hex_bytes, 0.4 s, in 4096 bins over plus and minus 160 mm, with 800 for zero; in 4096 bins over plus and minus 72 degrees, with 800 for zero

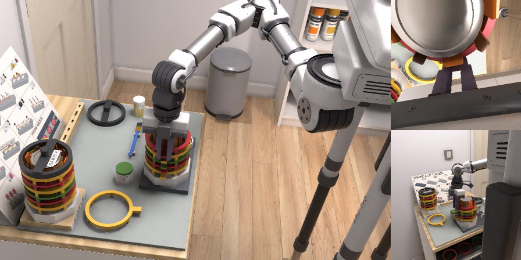R -14 841 897, -1 99 -13, 100 0 -9, 15. Base. Camera 1005, 5 64 76, 100 -8 0

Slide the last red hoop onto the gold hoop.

7FD80680380480480DC36800800800
